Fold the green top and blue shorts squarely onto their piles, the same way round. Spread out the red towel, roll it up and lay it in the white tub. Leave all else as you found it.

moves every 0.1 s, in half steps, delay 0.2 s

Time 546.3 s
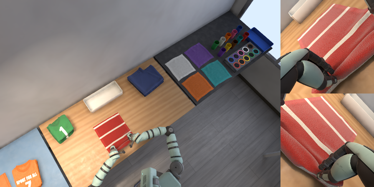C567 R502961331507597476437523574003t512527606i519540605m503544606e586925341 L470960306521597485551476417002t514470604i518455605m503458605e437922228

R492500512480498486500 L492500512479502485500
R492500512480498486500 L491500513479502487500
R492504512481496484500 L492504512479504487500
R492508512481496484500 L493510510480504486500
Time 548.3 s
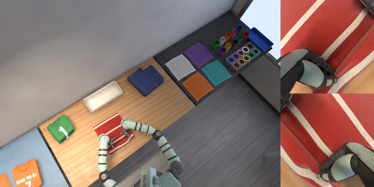C567 R497967339542566438452574547002t512527606i517540605m504543606e561925333 L464967314547565441529425441001t514470605i518454606m504458605e455923251

R504490493517502515500t501509497i500505501m499504499 L501488498520498514500t499501499i499496500m500493500
R504486496526504520500t501495498i501516501m499515500 L500486500527496518500t499510500i499488500m500487500
R503488499528504521500t502490499i502518501m499513499 L500488500529496519500t499512500i500486500m500485500
R499490502527504522500t501487499i501519499m500514499 L499490502529496519500t499511500i500489500m500487500
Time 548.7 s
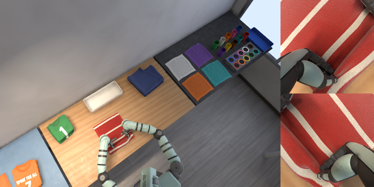C567 R496967339537572441449569552003t511528606i515541605m504545606e565925335 L464966315544572446534431436003t514470605i518453606m503456606e451922248

R496490503527504522500t500492500i500509499m500507499 L498492504529496517500
R498492504527504522500t500497500m500503500 L498492504529496517500t500502500
R499492502527504522500i500499500 L497492501529496519500m500499500
R499492502527502522500 L497492501529496519500
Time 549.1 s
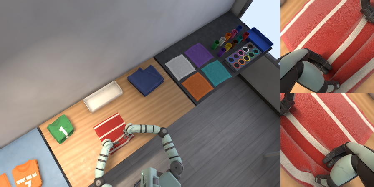C567 R496965340522588458441547566030t513518604i518561605m503560605e574925338 L463965316534588465544453424029t513481604i518440606m503440605e444923240

R500492500525502522500 L500492500529496519500
R503490499526504520500 L501490498529496519500
R503486499528504521500 L501486498529496519500
R502480496527504522500 L503480495529498519500
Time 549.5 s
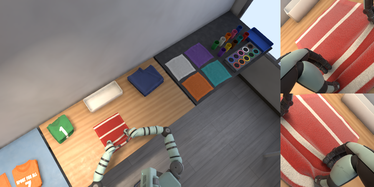C567 R495964341504598479437519575031t513517604i518560605m503561605e583927341 L462964318519598489553481417030t513482605i518439606m503439605e439924232

R504476496525504522500 L504476493529498519500
R506478492520502517500 L506478492522498514500
R507484490512502511500 L507484490514498507500
R507486490506502505500 L508486488509498505500
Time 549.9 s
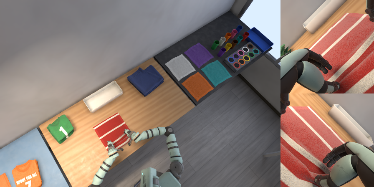C567 R495960342487599499438493578031t513517604i518560605m503561605e588928341 L461960318505599511555507417030t513482605i518439606m503439605e437925227

R507486490505500503500 L508486488506498505500
R507486490507500504500 L508486488504500504500
R507486490506500505500 L508486488505500503500
R510490489504502504500 L509490487505500503500
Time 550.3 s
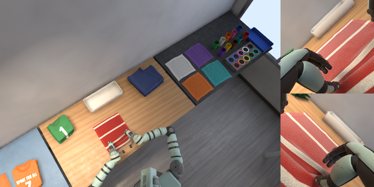C567 R496958340483598504439486578031t513517604i518560605m503561605e589927342 L463958316501598518556514418030t513482605i518439606m503439605e436924225

R511496488 L510496485503500504500
R509500487502500501500 L510498485
R509500487502500501500 L512498486502498501500
R509498487502500501500 L512500486
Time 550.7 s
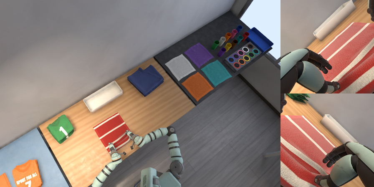C567 R497957338480598508440481578031t513517604i518560605m503561605e591927342 L464956314498598521555518419030t513482605i518439606m503439605e435924224

R510498485504500502500 L510500485502500501500
R510498485 L510498485504500502500
R511498488502500501500 L512498486
R507498490 L510498489
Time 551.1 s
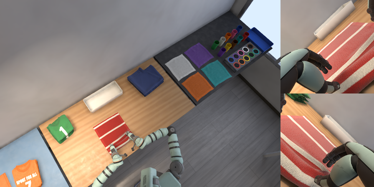C567 R499957336479597510440479578031t513517604i518560605m503561605e592927342 L466957311497597522556520419030t513482605i518439606m503439605e435924222

hold
hold
R501498498 L501498498502500501500i500501500m500501500
R504504497503500504500t500503500i500499500m500499500 L503504495504500502500
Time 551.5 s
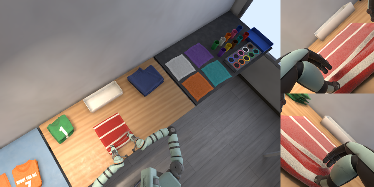C567 R500957334478597511440478577031t513517604i518560605m503561605e592928342 L468957309497597523556521420030t513482605i518439606m503439605e435924222

R504508496504500504500t500507499i500496499m500498499 L504510493504500504500
R503512495505500503500t500501500i500500501m500499500 L505512494504500504500
R502512496505502503500i500501500m500501500 L505512494504500504500
R504512497504502504500 L505512491506500505500
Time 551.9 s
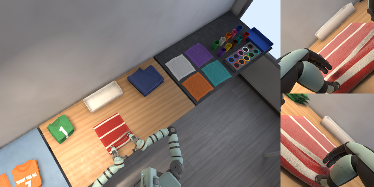C567 R501959334477596512441476577027t513520604i518559605m503560605e593929342 L468959308495597525555524420030t513482605i518440606m503440605e434926221

R504512497504500504500 L505512491505500503500
R502510496t500499500 L504512496504500502500
R501510498502500501500 L501512498
R501510498 L501512498
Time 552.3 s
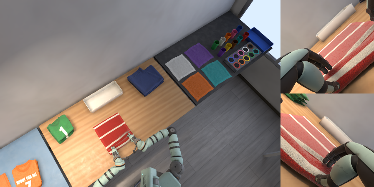C567 R501962334474595516442472576028t513519604i518560605m503560605e593932342 L469962307492595529555528421029t513482605i518440606m503440605e434929220

R501510498 L501510498
R501510498 L501510498
R501510498 L503510499
R501510498 L503510499
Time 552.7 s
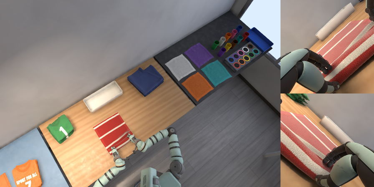C567 R501965334474595517442471576029t513519604i518560605m503561605e594934341 L469965307492595530555529421029t513482605i518440606m503440605e434931220

R501510498 L501508498
L501504498
R501502498
Rt500498501
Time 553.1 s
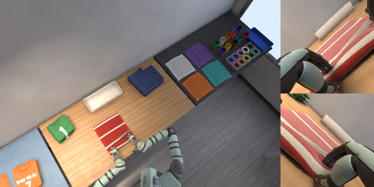C567 R501968334474595517442471576028t513519604i518560605m503561605e594936341 L469968307492595530555529422029t513482605i518440606m503440605e434933220

Rm500499500
Rt500500501i500499501m500498501 Lt500497500i500504500m500503500
R499502502505500503500t500503500i500496500m500496500 L499498502504500502500t500494500i500506500m500505500
R498504504508502506500t500504500m500495500 L498500504506498505500i500506500m500505500
R498506504512502508500i500494500m500494500 L498500504510498507500t500495500i500507500m500506500
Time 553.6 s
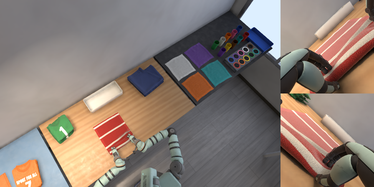C567 R501968333474595516442471576027t513521604i518560605m503560605e594936341 L469968307492595530555529422029t513481605i518441606m503440605e435933220

R498504504513502509500t500503500m500495500 L499500502513498509500t500495500i500507500m500506500
R496504503516502513500i500495500m500494500 L499500502519498512500t500494500i500507500m500506500
R496504503519502516500t500502501i500494500m500494500 L499502502521498513500t500493499i500509499m500506499e504520497
R498504504515502514500t500502500i500493499m500494499 L498502504517498511500t500498499i500510499m500507499
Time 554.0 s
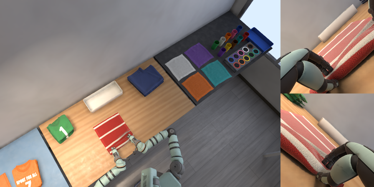C567 R500968334469592524445462574018t513525604i518555606m503555606e594939341 L468968308487592537554538425019t513477605i518447606m503446606e435936220

R498502504511502510500t499503500i500493499m500493499 L498502504512498508500i500505498m500507499
Rt499504500i500493499m500492499 Lm500507499
R497502501504500502500i500494500 L499502502m500507499
R499502502t499499500i500494500m501498499 Lt499498500m500508499
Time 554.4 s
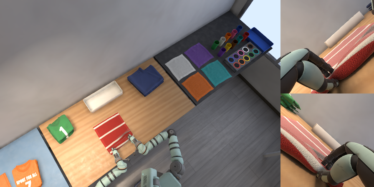C567 R500968335461585534450449570012t514526604i518550606m503551606e595943340 L468968309479585548551551431015t513477605i518451607m503450606e435939219

Ri500493499 Lt500491498i499508498m500505498
Ri500491497 Lt501482495i499513496m501507496
Rt499506498i499493497m500495498 Lt502475491i499518493m501509494
Rt500515496i498489496m500492497
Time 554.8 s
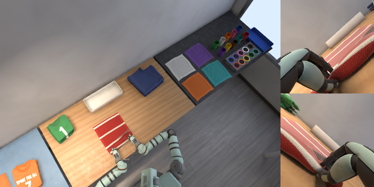C567 R499968335460584536451447569009t514526605i518546607m504550606e595943339 L468968309479585548551552431012t514477605i518452606m503453607e435940219

Rt501522492i498485493m500491496
Rt501523491i498483492m500491496 Lt500481493i494514494
R500500500499500497500 L503498499m500509496
R503496499494500495500i501484493m501494497e496486503 L503494499495500497500t501480493
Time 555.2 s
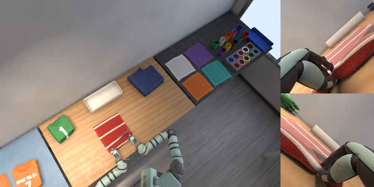C567 R499968335460585535451448569005t514528604i516544606m503546605e595943339 L467968309479585548551552431005t515472604i523455605m504454606e435940219

R504492497490500493500m501494497e497480505 L502490496491502495500i500517493
R504488496491500491500 L501488494490502493500m501509496
R506486492491498491500t501522491i499483492m500493497 L505486491490500493500t503480492i502517493m501509496
R509486487492498494500 L508486488491500495500i503517493
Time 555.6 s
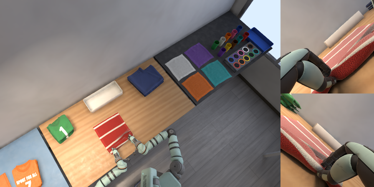C567 R500968335463587532449452571004t515528604i517544606m504545605e594941340 L468967309480587545552548429004t512471604i514454606m503455605e435938220

R513488484494500495500 L512488486493502496500t502480492i501518493
R513490484494500495500t501523491 L513490484494502495500
R512490481492498494500 L510490485494500495500m500508496
R513490482492500494500 L509490487493500496500
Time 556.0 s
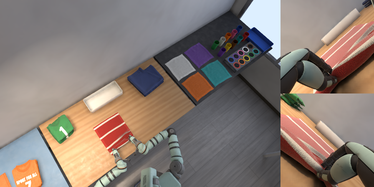C567 R502965332468591526445460574004t514528604i517544606m503544604e594938341 L470965306485591539553541426002t514471604i517455606m504457605e435935219

R513490484494500495500 L512492486491502495500t501479491i498517492
R513490484494498495500 L512492486491502495500
R512492481494498495500 L512490486494500495500i498517492
R512490481494500495500 L512490486494500495500
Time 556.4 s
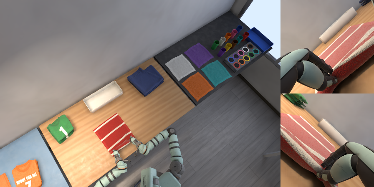C567 R504964329471593521444465575004t514528605i517544606m503544604e594936341 L472964304488593534554535423002t514471604i518456606m504458605e434933219

R513490482492500494500 L510490485491500495500
R513490482492500494500 L510490485491502495500
R509490487492500494500 L510492489492502494500
R501490498488498489500 L501490498487502491500
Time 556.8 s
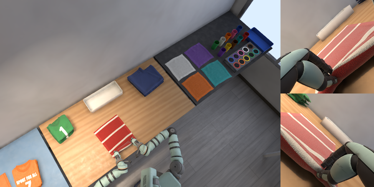C567 R507962325476596515442473577004t514527605i517543606m503544604e594933341 L474962300492596528555528421002t514471604i518456606m504458605e434930219

R494488508481498484500 L494486508479502487500t501478491
R491486513480498483500 L491486513478502486500
R491486513479496485500 L491486513479502485500
R492488512479496485500i499484493 L492486512479502485500
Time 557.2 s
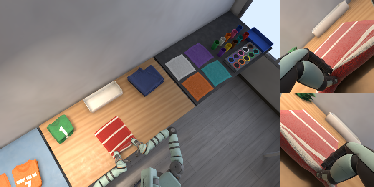C567 R507961325483598506439485578004t514527605i517543605m503543604e593930342 L474961300499598519555516418002t514471604i518456606m504458605e434927220

R492488512480498483500 L492488512478502486500
R490490515480498483500 L490492515478504486500
R487494516478498482500t501525490m501494497 L489494517477504484500
R487496516478498482500 L487494516475502483500
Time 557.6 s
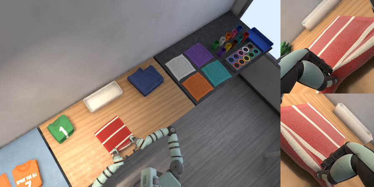C567 R505959328498599488437508577003t515527605i518542605m503543604e590926342 L472959303511599499554493416002t514471604i518456606m504458605e435922224

R487496516478496482500 L487496516475502483500
R488496514478496482500 L489496517477502484500
R490498515478498482500 L490498515476504486500m500507497
R490502515479498485500 L490500515478504486500
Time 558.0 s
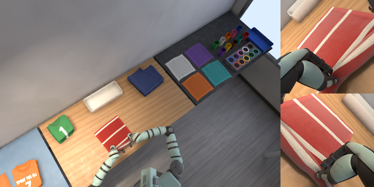C567 R503958331512595471438530572003t515527605i518541605m504543604e584924341 L470958307524595480550470419002t514472604i518456606m504459604e438920230

R488504514480498486500 L490504515479502487500
R489506512481496484500 L489506512479502487500t501477491
R491506513481496484500i498485493 L489506512480502486500
R491508513481498484500 L491508513480502486500i498517493
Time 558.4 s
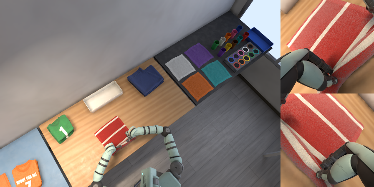C567 R501959334523588457441547566003t515527605i518541605m504543604e578923340 L468959309533588465545453424001t514472604i518457606m503460605e441920235

R491508513482498487500i498485493 L491508513479502487500
R493510510484498487500t501526490 L492510512483502489500i498517492
R494514508488498489500 L494514508487502491500t501474490m501507497
R494516508488498492500 L495516506487502491500
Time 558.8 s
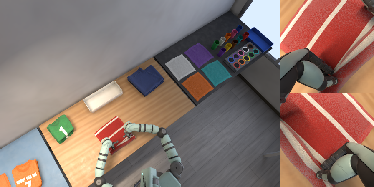C567 R498961337534577446447563556002t514526605i517540605m504542604e570923337 L465961312541577451537437432001t514473605i518458605m503460604e447920243

R495514506488498492500m500494498 L496514504488502492500
R497514505492500494500 L496514504494502495500i498517492
R498510504496500498500i498485493 L496510503496500498500
R500504500498500499500 L500504500
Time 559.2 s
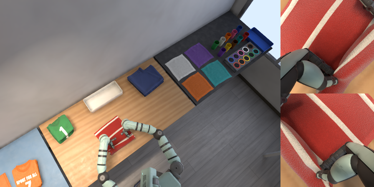C567 R497965339541568438451573548002t514526605i517540605m504542604e562924333 L464964314546568443531427438001t514473605i518458606m502461605e453922250

Rt501527489
hold
R504498497
hold
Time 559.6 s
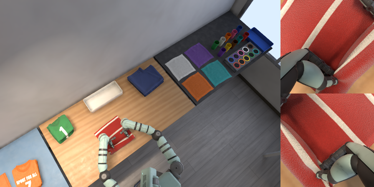C567 R496966340542566437452575546002t514526605i518540605m504541604e560925332 L463966315547567442530426440001t514473605i517458606m502461605e455923252

R504494497504500504500t501526490i498486493 L502494496504500502500t501475490i498516492
R503486495514500512500t500517494i499496497m499502499 L503488495513500509500t500484495i500507497m501499499
R503480495524502519500t499502498i500511501m499512501 L504484493523498516500t499499498i500491500m501487501
R502482496528504521500t499493499i500518500m499516500 L503484495527496518500t499508499i499485500m500482501
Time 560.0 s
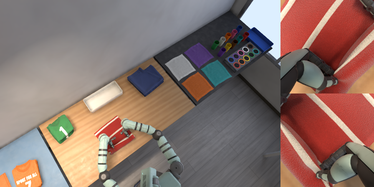C567 R496966340539570440450570550003t514527605i518541605m504542604e563925334 L463965315545571445533430436001t514473605i519458606m502461605e452922249

R502488501528504521500t498490500i500518500m500516501 L500488500529496517500t499510500i499481500m501485500
R498492504527504522500i500512499 L496492503529496517500t499510500i499487499m501489500
R497492505527504522500t499496500i500504500m500504500 L496492503529496519500t500504500i500495499
R498492504527504522500t500499500 L499492502529496519500t500501500i500501500m500498500
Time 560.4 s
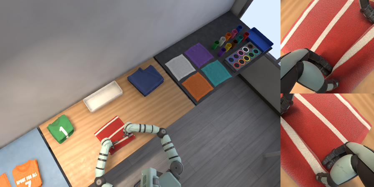C567 R496964340526585454442552563025t513521604i518559605m503558605e571925337 L463964316536585461542448426024t513479604i518441606m503444605e446922242

R499492502527504522500i500499500m500499500 L499492502529496519500
R500492500527504522500i500499500 L497492501529496519500
R502490501527502522500 L499490497529496517500
R504488497525502522500 L502486496531498518500
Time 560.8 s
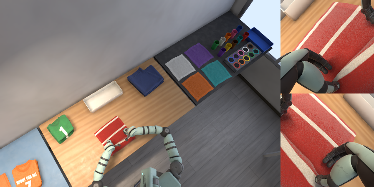C567 R494963342509596473437527573029t512519605i518560605m504560605e579926340 L462963317524595482550472418029t513482604i518440606m503440605e441923235

R504482496526504520500 L503482495529498519500
R504478496528504521500 L504478493529496519500
R505476494524504519500 L505476494525496517500
R507480490515502514500 L506482492517498511500
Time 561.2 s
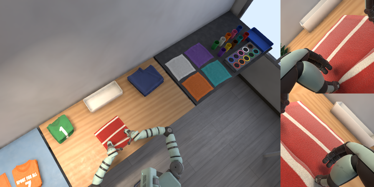C567 R494961342493599493437501577029t512519605i518560605m504560605e585928341 L461960318510599505554499416029t513481604i518440606m503440605e438925229

R508486488507500508500 L507486490509498505500
R508488488506500505500 L508488488507498504500
R508488488507502504500 L508488488506500505500
R508488488505502503500 L505488489506500505500
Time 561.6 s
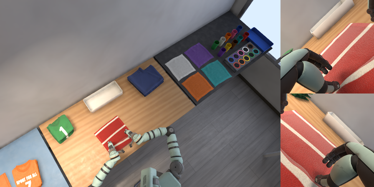C567 R495957341483598504438487578029t512519605i518560605m504560605e589929341 L462957316502599517556513418029t513481604i518440606m503440605e436925226

R509488487504500504500 L508488488505500503500
R512492486504500504500 L511492488504500502500
R512496486 L512496486504498502500
R510498485504500502500 L510498485504498502500
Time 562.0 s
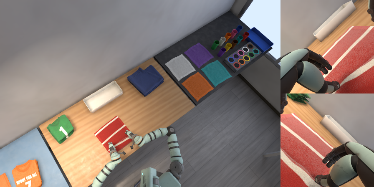C567 R497955339480598508439481577029t512519605i518560605m504560605e590928342 L464955314499598521555518418029t513481604i518440606m503440605e435925224

R510498485504500502500 L510498485503500504500
R512500486504502502500 L510498485503500504500
R512500486 L512500486504500502500
R510498485503500504500 L512500486
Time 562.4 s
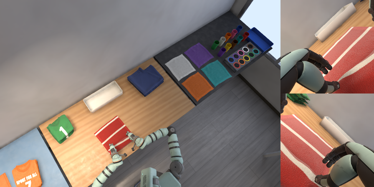C567 R499955336478597511440478577029t512519605i518560605m504560605e592928342 L466955312497597524555522419029t513481604i518440606m503440605e435925223

R509498487 L509498487502500501500
L506496492
R502496496
hold
